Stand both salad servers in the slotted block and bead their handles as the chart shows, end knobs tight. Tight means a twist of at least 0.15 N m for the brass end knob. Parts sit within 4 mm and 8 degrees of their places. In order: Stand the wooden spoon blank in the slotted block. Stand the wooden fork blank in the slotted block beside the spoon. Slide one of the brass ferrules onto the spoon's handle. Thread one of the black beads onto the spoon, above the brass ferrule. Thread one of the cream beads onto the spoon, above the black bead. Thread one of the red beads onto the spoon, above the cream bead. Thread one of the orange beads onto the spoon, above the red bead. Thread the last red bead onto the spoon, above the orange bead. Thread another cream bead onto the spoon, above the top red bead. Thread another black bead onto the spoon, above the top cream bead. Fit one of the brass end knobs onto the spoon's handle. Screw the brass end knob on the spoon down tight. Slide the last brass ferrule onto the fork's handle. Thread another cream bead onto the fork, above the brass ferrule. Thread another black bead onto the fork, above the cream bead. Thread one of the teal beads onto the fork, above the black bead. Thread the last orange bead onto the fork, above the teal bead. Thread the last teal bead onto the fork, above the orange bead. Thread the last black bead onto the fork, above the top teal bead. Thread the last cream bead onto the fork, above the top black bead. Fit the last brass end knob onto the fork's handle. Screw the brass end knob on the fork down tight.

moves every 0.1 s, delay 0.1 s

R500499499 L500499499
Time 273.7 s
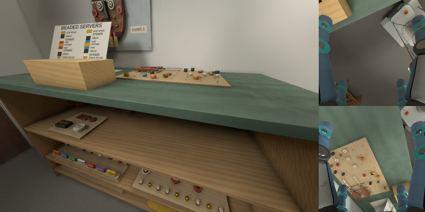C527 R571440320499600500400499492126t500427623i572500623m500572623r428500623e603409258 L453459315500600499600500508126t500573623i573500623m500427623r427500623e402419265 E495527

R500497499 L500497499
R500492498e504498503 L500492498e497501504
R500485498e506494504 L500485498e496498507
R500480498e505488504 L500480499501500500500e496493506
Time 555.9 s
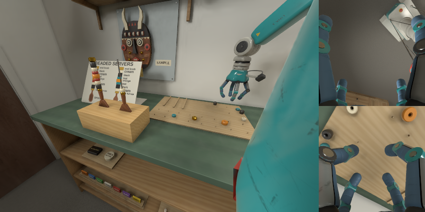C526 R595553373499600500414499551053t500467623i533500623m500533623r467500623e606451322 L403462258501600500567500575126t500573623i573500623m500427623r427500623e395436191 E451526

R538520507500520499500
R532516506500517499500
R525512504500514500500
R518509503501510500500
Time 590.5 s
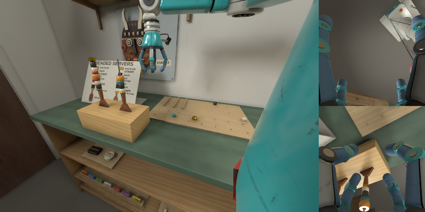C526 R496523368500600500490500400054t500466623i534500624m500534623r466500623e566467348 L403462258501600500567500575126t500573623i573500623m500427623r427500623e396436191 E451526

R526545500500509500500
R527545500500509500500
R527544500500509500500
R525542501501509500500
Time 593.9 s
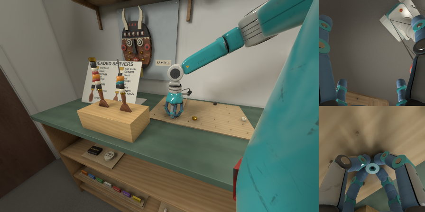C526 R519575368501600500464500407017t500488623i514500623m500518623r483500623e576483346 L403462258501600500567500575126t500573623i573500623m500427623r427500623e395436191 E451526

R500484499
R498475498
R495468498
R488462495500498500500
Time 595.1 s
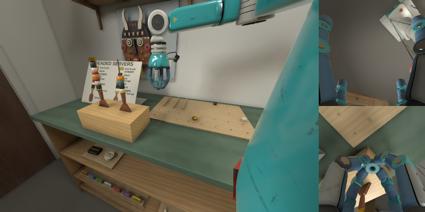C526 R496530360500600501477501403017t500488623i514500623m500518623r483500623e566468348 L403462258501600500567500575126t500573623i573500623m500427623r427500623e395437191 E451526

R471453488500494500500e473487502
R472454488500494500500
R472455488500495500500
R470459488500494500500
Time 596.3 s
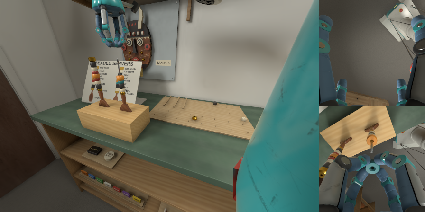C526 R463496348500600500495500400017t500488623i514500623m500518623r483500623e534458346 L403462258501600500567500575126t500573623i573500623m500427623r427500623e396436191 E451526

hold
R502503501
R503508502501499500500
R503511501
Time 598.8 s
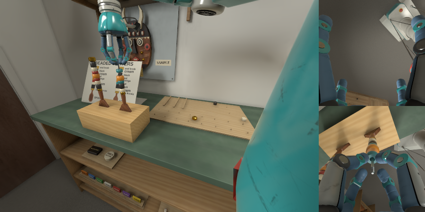C526 R464507349500600500495500400024t500484624i517500624m500521623r480500623e536463347 L403462258501600500567500575126t500573623i573500623m500427623r427500623e396436191 E451526

R534474514500507500500m500511500r488500500
R546489519500510500500m500505500r494500500
R551501522500510499500r499500500
R550507522500509499500
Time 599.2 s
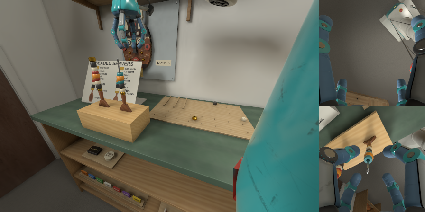C526 R477497354500600500485500401053t500468623i531500624m500534623r467500623e548459348 L403462258501600500567500575126t500573623i573500623m500427623r427500623e396436191 E451526

R545512519500510500500
R541515517500512500500
R539519516500514500500
R538522516500514500500
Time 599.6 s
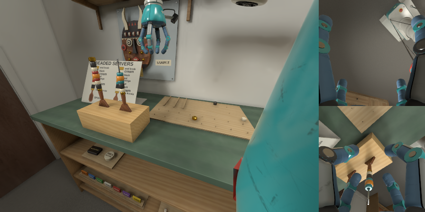C526 R499503364500600501467501406053t500467623i533500624m500534623r467500623e570460346 L403462258501600500567500575126t500573623i573500623m500427623r427500623e395436191 E451526

R540525517500514500500
R542526518500513500500
R544527519500512500500
R544527519500512500500
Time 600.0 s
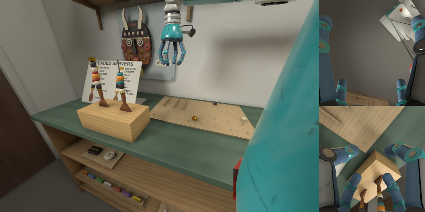C526 R517514372500600500449501414053t500467623i533500624m500534623r467500623e584460341 L403462258501600500567500575126t500573623i573500623m500427623r427500623e395436191 E451526

R544527519500513500500
R544527519500513500500
R543527519500513500500
R543527519500513500500
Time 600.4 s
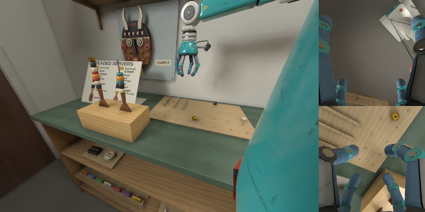C526 R533525379500600500435500424053t500467623i533500624m500534623r467500623e591460337 L403462258501600500567500575126t500573623i573500623m500427623r427500623e395436191 E451526

R544527519500512500500
R544527519500512500500
R544527519501513500500
R543528519501513500500
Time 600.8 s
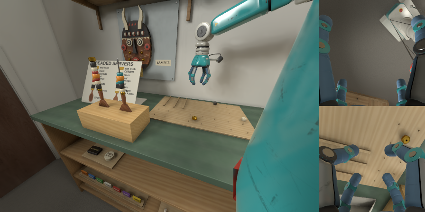C526 R555539389500600500420500440053t500467623i533500624m500534623r467500623e595461334 L403462258501600500567500575126t500573623i573500623m500427623r427500623e395436191 E451526

R543527519500512500500
R543527519500512500500
R542526519500512500500e494514506
R540525517500512500500
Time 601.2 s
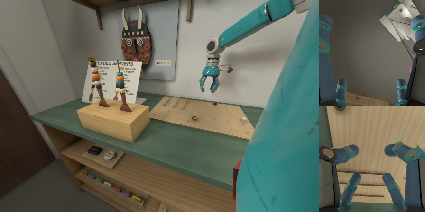C526 R574551397500600500410500456053t500467623i533500624m500534623r467500623e594466337 L403462258501600500567500575126t500573623i573500623m500427623r427500623e395436191 E451526

R534521516501510500500
R530519513501508500500
R523514510501507500500
R517510507500505500500
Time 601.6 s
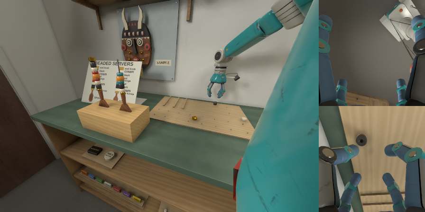C526 R587560403500600500405500467053t500467623i533500624m500534623r467500623e592473339 L403462258501600500567500575126t500573623i573500623m500427623r427500623e395436191 E451526

R510505504
R504501501500501500500
hold
R500498499
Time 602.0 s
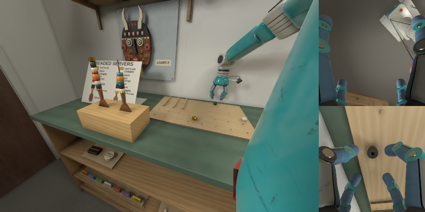C526 R592563405500600500404500472053t500467623i533500624m500534623r467500623e590478340 L403462258501600500567500575126t500573623i573500623m500427623r427500623e395436191 E451526

R500499499t500504500i495500500m500495500r504500500
R499505500t500505500i494500500r505500500
R499511500m500494500r505500500
R499516499t500505500i494500500m500494500r505500500
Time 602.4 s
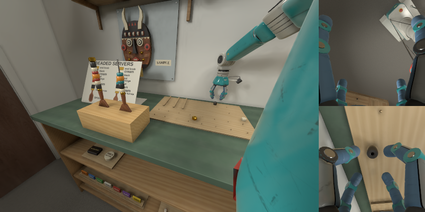C526 R591564405500600500404500472047t500470623i530500624m500531623r469500623e590479340 L403462258501600500567500575126t500573623i573500623m500427623r427500623e395436191 E451526

R500517499t500505500i494500500m500494500r505500500
R500516499i494500500m500494500r505500500
R500513500t500505500i494500500m500494500r505500500
R500509500t500505500i494500500m500494500r505500500
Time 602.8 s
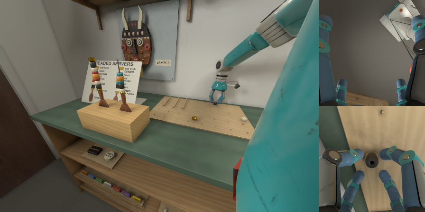C526 R591571405500600500404500472035t500475623i523500624m500524623r475500623e588484341 L403462258501600500567500575126t500573623i573500623m500427623r427500623e395436191 E451526

R500505499i494500500m500494500r505500500
R501501500t500505500i494500499m500494499r505500500
Rt500505500i494500499m500494499r505500500
Rt500505500i494500500m500494500r505500500
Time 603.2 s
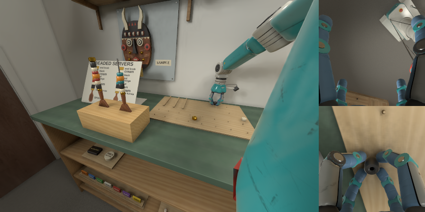C526 R591574405500600500404500472024t500481623i517500624m500518623r480500623e587487341 L403462258501600500567500575126t500573623i573500623m500427623r427500623e395436191 E451526

Rt500505500i495500500r505500500
Rt500499500i499500500m500501500r506500500
Rt500504498i494500497m500494497r506500497
R500498499t500508495i487500493m500487493r512500493
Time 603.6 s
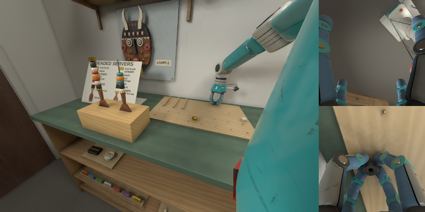C526 R591574406500600500404500472018t500484624i514500624m500515624r484500624e587487342 L403462258501600500567500575126t500573623i573500623m500427623r427500623e395436191 E451526

R501492499t500511495i484500491m500485492r514500492
R500483499t500508496i488500493m500489494r511500494
R497475497t500507497
R492470495500499500500
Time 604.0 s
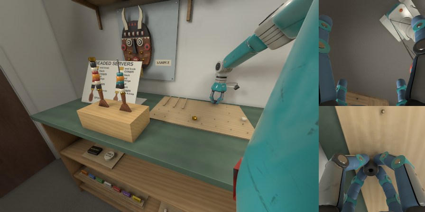C526 R591571405500600500404500472014t500485623i513500623m500513623r485500623e588484341 L403462258501600500567500575126t500573623i573500623m500427623r427500623e395436191 E451526

R487471493500497500500
R481474491500494500500
R475476488500489500500
R469476485500485500500
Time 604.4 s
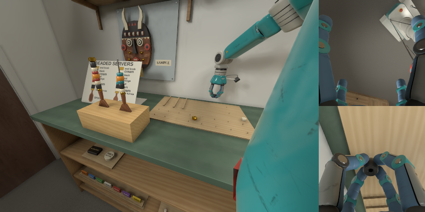C526 R584559402501600500406501466015t500485623i513500623m500513623r485500623e593470338 L403462258501600500567500575126t500573623i573500623m500427623r427500623e395436191 E451526

R463474482500483500500
R459472481500483500500
R458471480500484500500
R458470480499484501500
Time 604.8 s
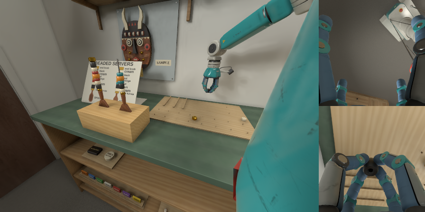C526 R569549396501600501416501446015t500485623i513500623m500513623r485500623e595464336 L403462258501600500567500575126t500573623i573500623m500427623r427500623e395436191 E451526

R459470480499484500500
R458471480500484500500
R458471480500484500500
R458471480499484500500
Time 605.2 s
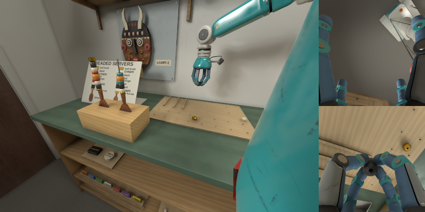C526 R551537387501600501431501428015t500485623i513500623m500513623r485500623e595460335 L403462258501600500567500575126t500573623i573500623m500427623r427500623e395436191 E451526

R458471480499484500500
R458470480500484501500
R458471481500484501500e482499510
R458471480500484500500
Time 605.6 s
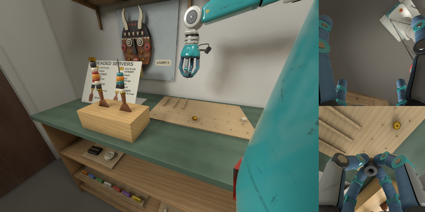C526 R530523378500600501453501412015t500485623i513500623m500513623r485500623e589459338 L403462258501600500567500575126t500573623i573500623m500427623r427500623e395436191 E451526

R458471480500484500500
R459472481500484500500
R466476484499483500500
R475482487499482500500
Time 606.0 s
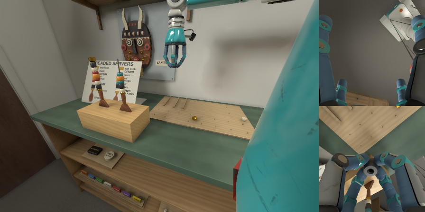C526 R514513370500600501473501404015t500485623i513500623m500513623r485500623e580460342 L403462258501600500567500575126t500573623i573500623m500427623r427500623e395436191 E451526

R481486490500481500500
R481487490500482500500
R473484487500485500500
R463482483500487500500
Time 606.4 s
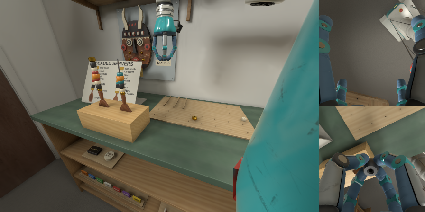C526 R502505365500600500503500400015t500485623i513500623m500513623r485500623e569460346 L403462258501600500567500575126t500573623i573500623m500427623r427500623e395436191 E451526

R456482480500489500500
R454483478500490500500e455496504
R455486478500490500500e455495501
R457489479500491501500e458495498
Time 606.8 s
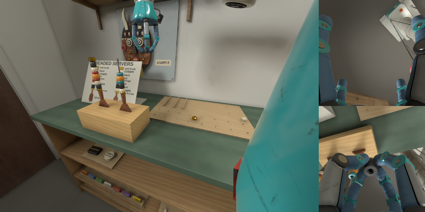C526 R485499358501600500518500402015t500485623i513500623m500513623r485500623e555459348 L403462258501600500567500575126t500573623i573500623m500427623r427500623e396436191 E451526

R461493481500492501500m501490495r511499495e462499497
R467495484500493500500e467501496
R475497488501495500500e475501496
R482498491501496500500e482500496
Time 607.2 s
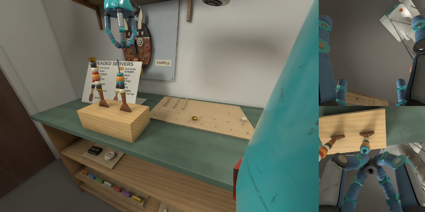C526 R467496349501600500531500405015t500485623i513500623m500513623r485500623e536459346 L403462258501600500567500575126t500573623i573500623m500427623r427500623e395436191 E451526

R491498494e491498497
Re498500499
Ri489499494m501490495r511499495
Rt500508496i489499494m501490495r511499495
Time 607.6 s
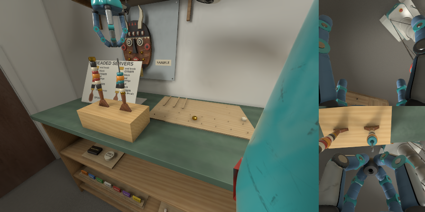C526 R463496347501600501533500406015t500485623i513500623m500513623r485500623e533458345 L402462258501600500567500575126t500573623i573500623m500427623r427500623e396436191 E451526

R501500499i489499494m501490495
R502504500499500501500i489499494m501490495
R503508500i489499494m501490495
R503511500i489499494m501490495
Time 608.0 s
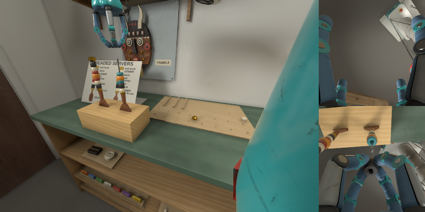C526 R463497347500600500533500406015t500485623i513500623m500513623r485500623e534458346 L403461258501600500567500575126t500573623i573500623m500427623r427500623e396436191 E451526

R502513500i489499494m501490495
R501513499i489499494m501490495r511499494
R501511499i489499494m502490495r511499494
R501511500i489499494m502490495
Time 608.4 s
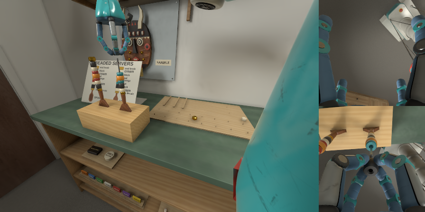C526 R464503347500600500533500406015t500485623i513500623m500513623r485500623e535461347 L403461258501600500567500575126t500573623i573500623m500427623r427500623e396436191 E451526

R501512500i489499494m502490495r511499495
R501515499i489499494m502490495r511499495
R501518499i489499494m502490495r510499495
R501517499i489499494m502490495r511499495
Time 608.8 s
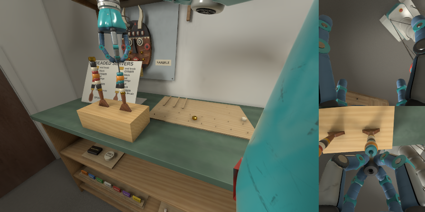C526 R464509348500600500533500406015t500485623i513500623m500513623r485500623e536464347 L403461258501600500567500575126t500573623i573500623m500427623r427500623e396436191 E451526

R501514499i489499494m502490495r511499495
R500507499i489499494m502490495r511499495
R500501499i489499494m502490495r511499495
Ri489499494m502490495r511499495
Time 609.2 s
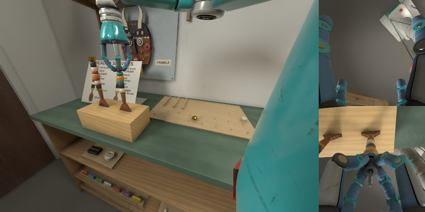C526 R464515347500600500533500406015t500485623i513500623m500513623r485500623e536467348 L403461258501600500567500575126t500573623i573500623m500427623r427500623e396436191 E451526

Ri489499494m502490495r511499495
Rt500506497i491499496m501492496r508499496
R501498500t500502499i497500499m500497499r503500499
R501496500t500499500i501500500m500501500r499500500
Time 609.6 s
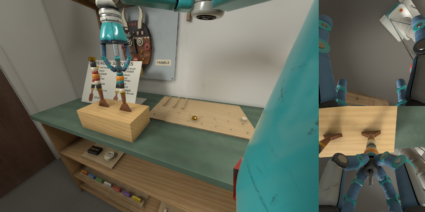C526 R464515347500600500533500406015t500485623i513500623m500513623r484500623e536467348 L403461258501600500567500575126t500573623i573500623m500427623r427500623e396436191 E451526

R501490499t500498500i502500500m500502500r498500500
R501483499t500497500i503500500m500503500r497500500
R501474499t500496500i504500500m500504500r496500500
R503467499t500488500i514500500m500513500r488500500
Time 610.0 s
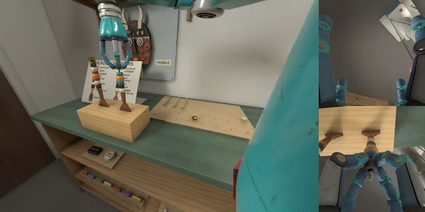C526 R464512347500600500533500406019t500483623i515500623m500516623r482500623e536465347 L403461258501600500567500575126t500573623i573500623m500427623r427500623e396436191 E451526

R514465500500501500500t500485500i517500500m500516500r486500500
R528468502500502500500t500488500m500514500r488500500
R542479503500504500500
R551493504500505500500
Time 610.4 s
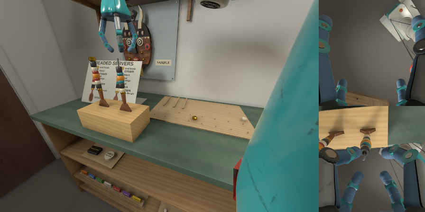C526 R470498348499600500532500405047t500469623i529500623m500529623r470500623e541459347 L402461258501600500567500575126t500573623i573500623m500427623r427500623e396436191 E451526

R554503504500504500500
R553509504500504500500
R551515504500506499500
R550519504500508499500
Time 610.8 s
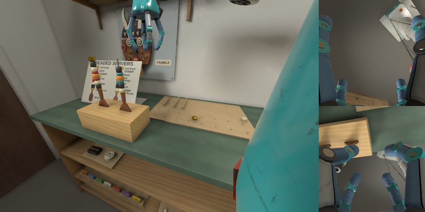C526 R492499350499600500525501403052t500467623i533500623m500533623r467500623e563458347 L403461258501600500567500575126t500573623i573500623m500427623r427500623e396436191 E451526

R549523503499507500500
R547526503499506500500
R546527503500506500500
R547526504500506500500
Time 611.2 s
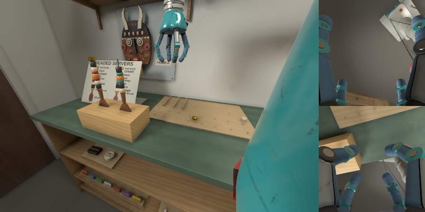C526 R513509352500600500515500401052t500467623i533500623m500533623r467500623e584457340 L403461258501600500567500575126t500573623i573500623m500427623r427500623e395436191 E451526

R547526504500506500500
R547526504500506500500
R547526504500505500500
R546526503500505500500
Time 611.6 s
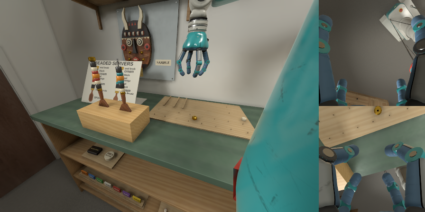C526 R533521353500600500506500400052t500467623i533500623m500533623r467500623e600452328 L403461258501600500567500575126t500573623i573500623m500427623r427500623e395436191 E451526

R546527503500506500500
R546527504500506500500
R547526504500506500500e510493484
R547526504500506500500e509496487
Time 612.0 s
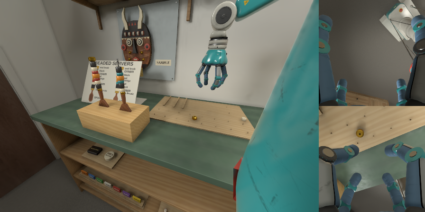C526 R553533355500600500498500400053t500467623i533500623m500533623r467500623e607447319 L403461258501600500567500575126t500573623i573500623m500427623r427500623e396436191 E451526

R547526504500506500500
R546527503500505500500
R546527503500505500500
R546526504500506500500
